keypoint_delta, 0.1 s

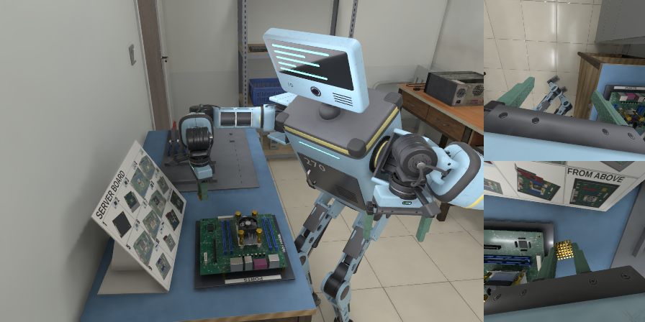R -139 649 956, 1 100 0, -38 0 93, 29. L 347 526 603, 1 100 0, -100 1 8, 110. Base. Camera 751, 0 48 88, 100 1 0

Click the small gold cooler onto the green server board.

R515506455486499525514499474 L500500500500500500500500500
